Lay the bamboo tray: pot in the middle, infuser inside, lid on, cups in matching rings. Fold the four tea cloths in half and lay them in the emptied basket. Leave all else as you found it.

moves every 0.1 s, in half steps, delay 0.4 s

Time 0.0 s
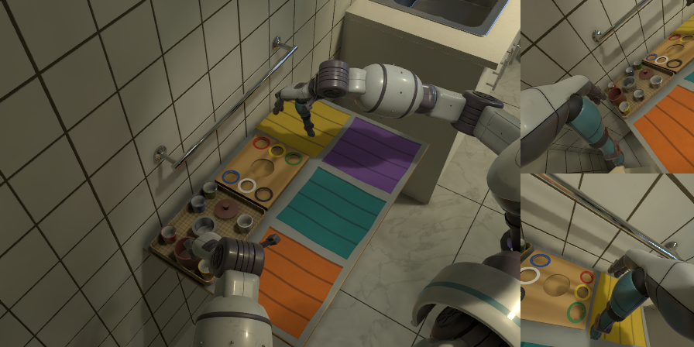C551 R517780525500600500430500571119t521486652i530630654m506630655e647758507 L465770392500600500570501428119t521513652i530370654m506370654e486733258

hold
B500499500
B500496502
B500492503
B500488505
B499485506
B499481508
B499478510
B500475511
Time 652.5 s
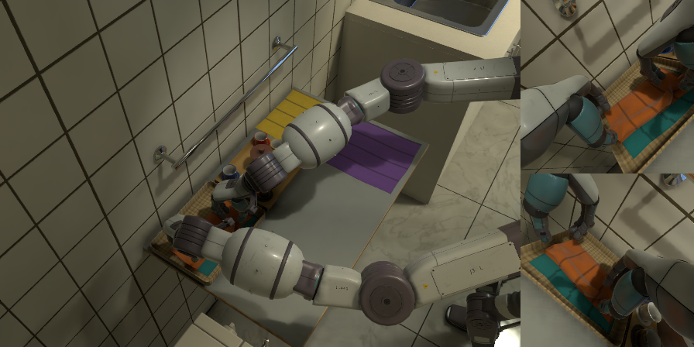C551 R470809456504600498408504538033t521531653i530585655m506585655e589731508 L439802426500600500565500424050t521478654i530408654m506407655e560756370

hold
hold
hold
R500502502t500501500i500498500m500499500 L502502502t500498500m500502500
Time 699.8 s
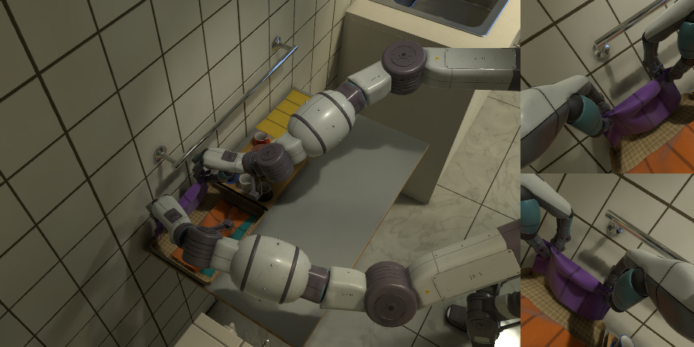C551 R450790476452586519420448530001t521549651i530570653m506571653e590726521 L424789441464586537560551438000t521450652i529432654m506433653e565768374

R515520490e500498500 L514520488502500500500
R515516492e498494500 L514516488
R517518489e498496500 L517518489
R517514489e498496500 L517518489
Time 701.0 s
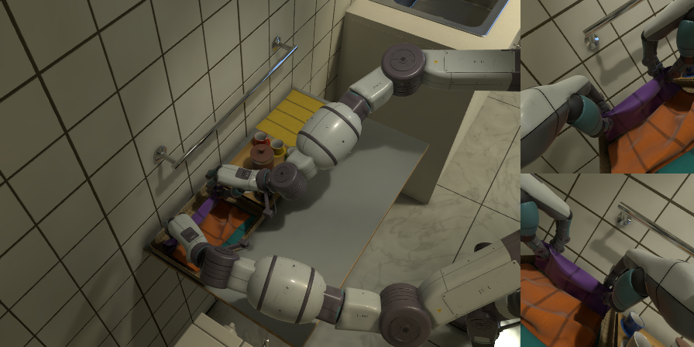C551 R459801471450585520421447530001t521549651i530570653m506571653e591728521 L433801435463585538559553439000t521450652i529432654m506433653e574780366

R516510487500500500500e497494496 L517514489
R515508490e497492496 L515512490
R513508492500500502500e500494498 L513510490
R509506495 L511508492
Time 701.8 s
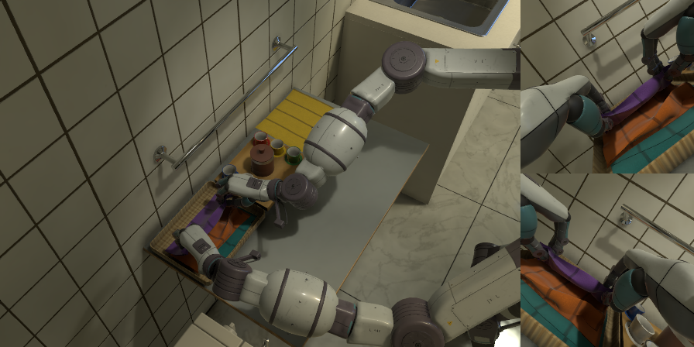C551 R466806466449584520422445530001t521549651i530570653m506571653e590726520 L440806430462584539558554440000t521450652i529432654m506433653e581786360

hold
L500500500
hold
R502500500 L502500500
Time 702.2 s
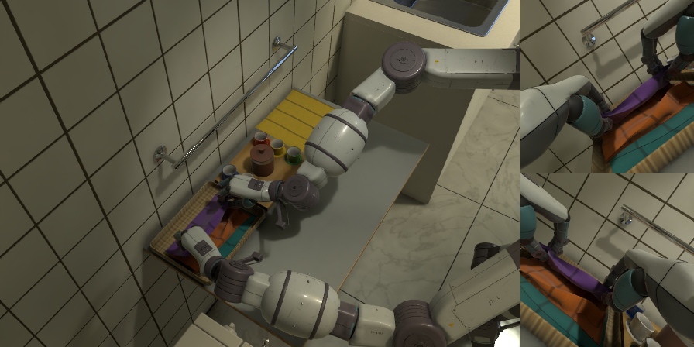C551 R466806465449584520422446530001t521549651i530570653m506571653e590726520 L441807430462584539558554440000t521450652i529432654m506433653e582786359

R504500497 L504500497
R508500497 L507500495
R509500495 L509502495i500507498
R509500495t501504499i500497499 L509502495t501494498i500505498m500499500e508502485
R509498495t500499500i500499500m500501500 L507498495t500499500i500502500m500498501
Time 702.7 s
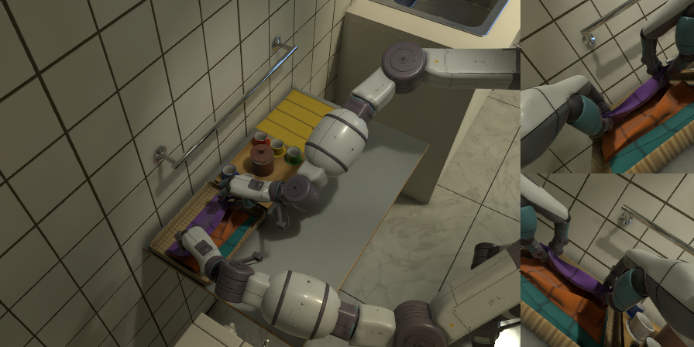C551 R467806465449584520422446530001t521549651i530570653m506571653e590726520 L441807429462584539558554440000t521450652i529432654m506433653e582787359

R507498495t500491502i500506501m500506501 L507496495t500506501i500495500m500494501
R507496495t500493502i500503501m500503501 L509496495t500504501i500497500m500497501
R509498495t500491502i500506501m500505501e498490498 L509496495t500508501i500493500m500495501
R511496494t500497500i500501500m500501500 L509496493t500503500i500498500m500499500
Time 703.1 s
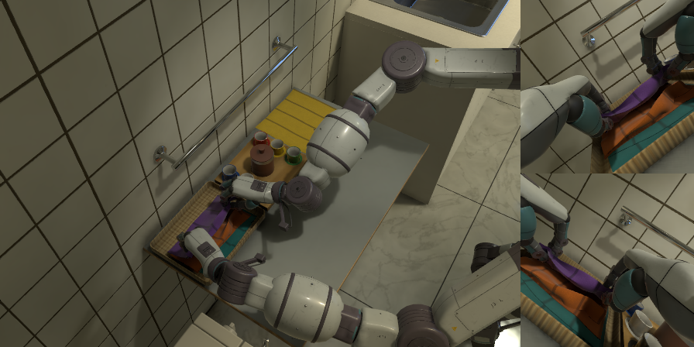C551 R469806464449584520422445530001t521549651i530570653m506571653e590726521 L443807428462584539558554440000t521450652i529432654m506433653e583787356

R513496490t500496500i500504500m500504500 L513496492t500505500i500496500m500496500
R515496490t500501500i499500500m501500500 L515496492t500501500i500500501m500499500
R517494489t500497500i500503500m500503500 L517494489t500504500i500496500m500496500
R519492489500500498500t500499500i500501500m500501500 L518492487t500501500i500499500m500499500
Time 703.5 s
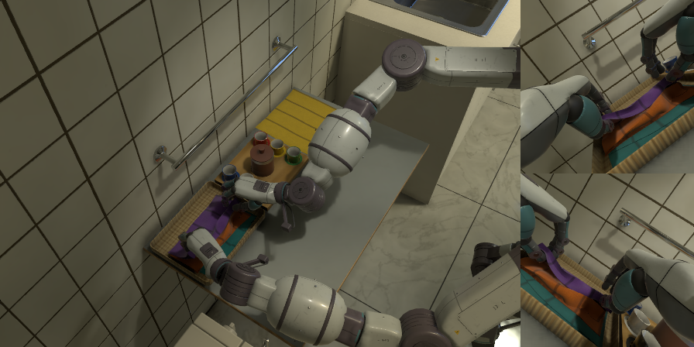C551 R470805463449584520422445530014t521541653i530575655m506576655e590724521 L445806427462584539558554440009t521457653i529427654m506428654e585788354

R518490487497500496500t500495500i500504500m500504500 L520488487498500498500t500504500i500496500m500496500
R520490485497500494500t500499500i500501500m500501500 L522486487495500497500t500501500i500499500m500499500
R522486485497500492500t500496500i500504500m500503500 L522480485495500493500t500504500i500496500m500496500
R524482484497500490500t500499500i500501500m500501500 L522476485493500491500t500501500i500499500m500499500
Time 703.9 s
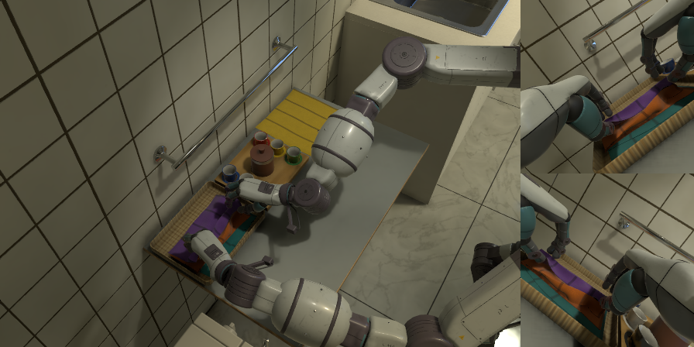C551 R474804461449584520422446530018t521539653i530577654m506578654e590723522 L448805425462584539558554440015t521460653i529425654m506425654e587788350

R520478487496500488500t500496500i500504500m500504500 L522470487493500491500t500504500i500496500m500496500
R518480487496500488500t500494500i500506500m500506500 L520470487493500491500t501506500i500494500m500494500
R515484490497500490500t500491500i500509500m500509500 L515476490493500493500t501509500i500491500m500490500
R513490492497500492500t500491500i500509500m500509500 L511482494495502495500t500510500i500490500m500490500
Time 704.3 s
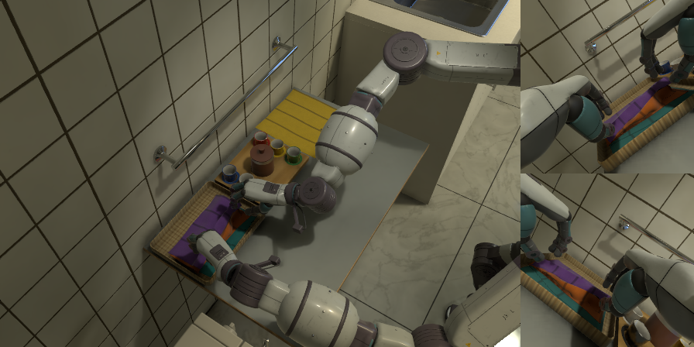C551 R479802458453586518419450531025t521535653i530581654m506581654e590720523 L453801422465586536561550438021t521463653i530422654m506422654e589787345

R506492497 L506490497t500507500
hold
L500500500
hold
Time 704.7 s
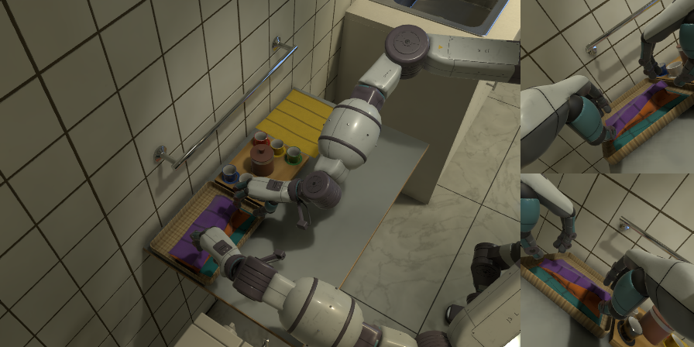C551 R483798455459590515416456532040t521528653i530588654m506588654e591716525 L457796419469590531563543436036t522470653i530414654m506414654e589783339

Rt501502500m500499500 Lt500498500
R498500500500500498500t501504500i500496500m500496500 L499500504498500500500t500499500
R492500501499498496500i500498500m500499500 L495500509498502498500t500495500i500502500m500501500
R484500504499496496500t500501500i500500501 L492500515495504497500t500498500m500502500
R479500507497494494500t500502500i500498500m500498500 L489502522493506497500t500496500i500505500m500505500
R477498509497492492500t500504500i500495500m500495500 L486502526493508495500t500497500m500505500
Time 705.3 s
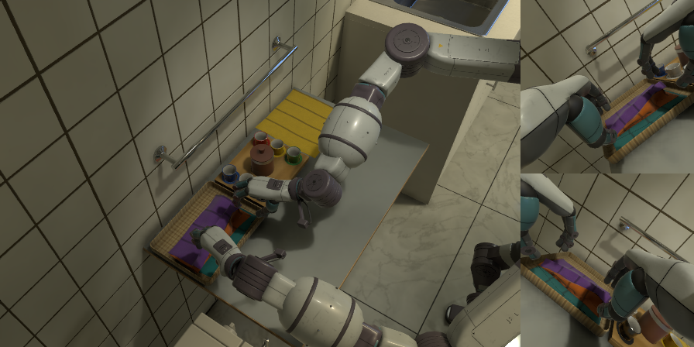C551 R483797455460591515415457532048t521524653i530592654m506593654e591715525 L458795419470590531563543435046t521475653i530409654m506409654e589783339

R473496512497492490500i500493500 L486500528493508493500t500497500i500504500m500505500
R473498510497492490500t500504500i500494500m500495500 L486498526493508495500t500497500i500504500m500505500
R473498508497490492500t500504500i500494500m500495500 L486500528493508495500t500497500i500504500m500505500
R475498508497490492500t500504500i500494500m500495500 L486500528493508495500t500497500i500505500m500505500
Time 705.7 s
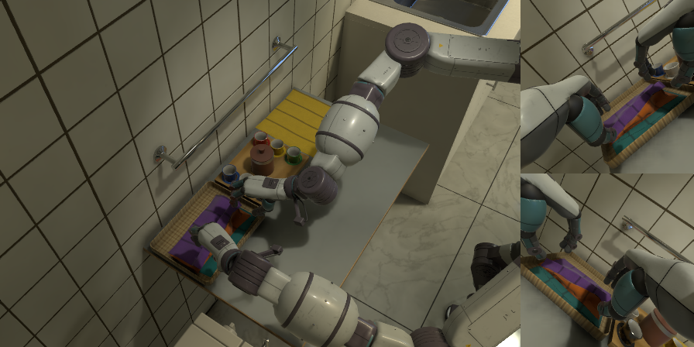C551 R481797456463592514413461530043t522527653i530591655m506591654e591715525 L456795422473592529562540432040t522471653i530411654m506411654e585781342

R473498510497492492500t500504500i500494500m500495500 L486500528491508495500t500496500i500505500m500505500
R473498510497492492500t500504500i500494500m500495500 L484502529491508495500i500505500m500505500
R475498510497492492500t499504500i500495500m500495500 L484500529493508493500t500496500i500505500m500505500
R477500509497492492500t499504500i500495500m500495500 L486502526493508495500t499496500i500505500m500505500
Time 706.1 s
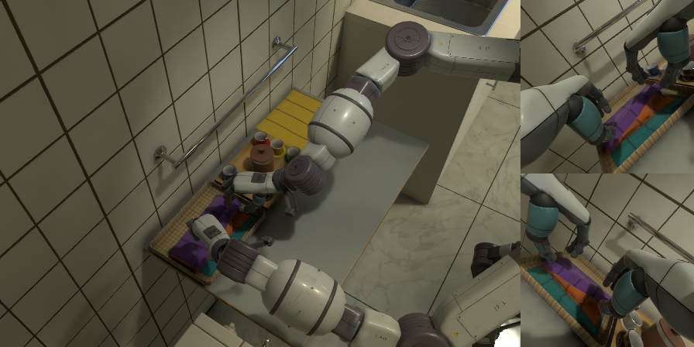C551 R475797457469595510409467525031t522532653i530583655m506584654e591714526 L453796428479594526559533427030t522468653i530417654m506418654e579777349

R479502507497492492500t500505500m500495500 L489504524493508495500t499496500i500505500m500504500
R479504507497494494500t500505500m500496500 L489510522t500496500i500504500m500503500
R477504509500498498500t500502500m500499500 L485512522t500496500
R479510511t500503499i500497499m500499499 L487520520498500500500t500499500
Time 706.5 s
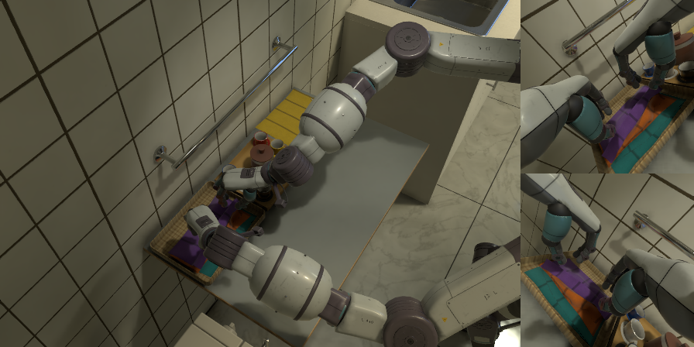C551 R470797459474596506406474520019t522537653i530575655m506578655e590714525 L450796434484596521556527421020t522464653i529423655m506424654e572773357

R479512509t500502500i500500499m500499500e499524490 L485520518t500496499i500503499m500502499
R483512507t500503499i500498499e501530494 L486520516t500499500i501500500m501500500
R487512506t500505499i500497499m500498500e501528496 L490518514t500498500i500501500m500501500
R491506505t501508498i500495499m500497499e502518498 L495508507t500495499i500503499m500501500
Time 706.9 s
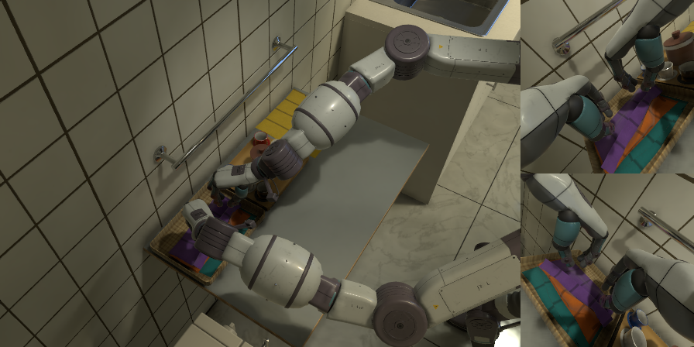C551 R465798461479598504404478517010t521542653i530572655m506573655e590715523 L448798439488597519553523419011t521459653i529428655m506428654e568770364

Rt500498501i500503501m500501500 Lt500500501i500499500m500499500
Rt499496501i500504501m500501500 L500500500t500500501m500499500
Lt500502501
hold
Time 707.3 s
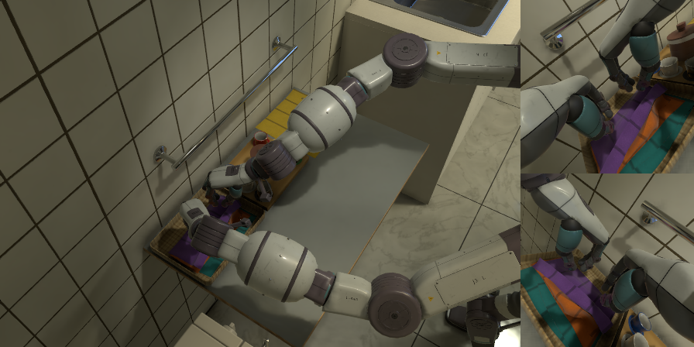C551 R461800463478598504404478517005t522545652i530570654m506572654e590720521 L445802442488597518553522418008t521457653i530429654m506429654e566769369

hold
R498504502 L498504500
R498508502e505520503 L498508502502500498500
R500512500e505528503 L500512502
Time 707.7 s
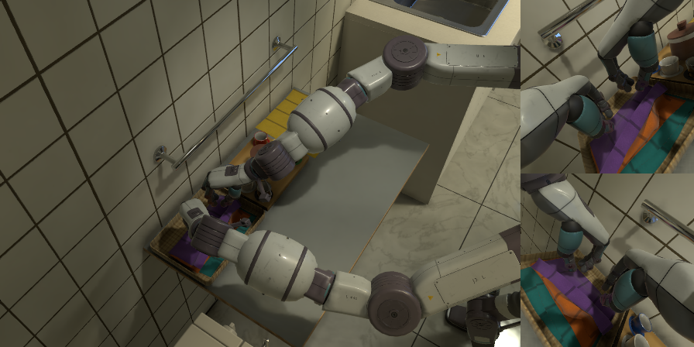C551 R461800463478597504404478517007t521544653i530572654m506572654e590722520 L445803443487597518553522418007t521456654i530428654m506428654e566769369

R502516500e505526503 L502514500
R504516497 L504516497
R505516495 L505516495
R507514493 L507514495
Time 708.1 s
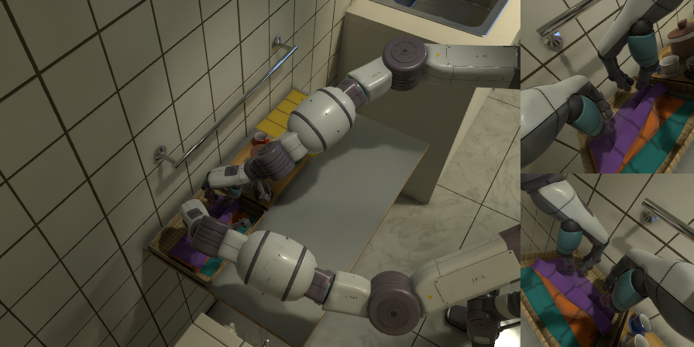C551 R460801463478597504404478517008t521544653i530572654m506572654e590723521 L445803443488597519553522418007t521456654i530428654m506428654e566769370

R509512493 L509510495
R511512492 L509506495
R511512494 L509506495
R511512492 L509508495
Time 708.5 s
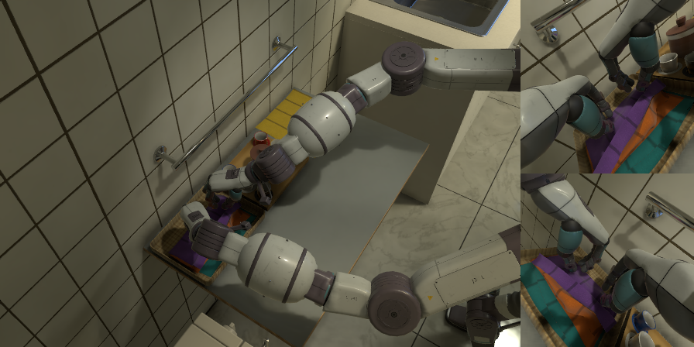C551 R461804463478597504404478517008t521544653i530572654m506572654e591727521 L445807443488597519554522419007t521456654i530428654m506428654e567771370

R509512493e500494500 L509508495
R509514495e500494500 L509506493
R507512495 L507506493
R507514495 L505506495
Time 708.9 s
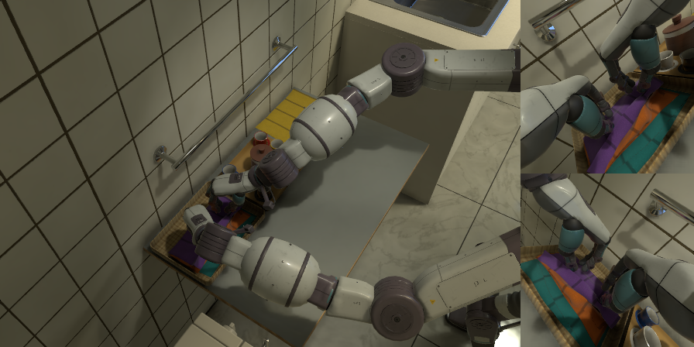C551 R463807461478597504404478517008t521544653i530572654m506572654e591729521 L447808441488597519554522419007t521456654i530428654m506428654e569773367

R505512495 L506508497
R504510497 L506506497
R504506497
hold
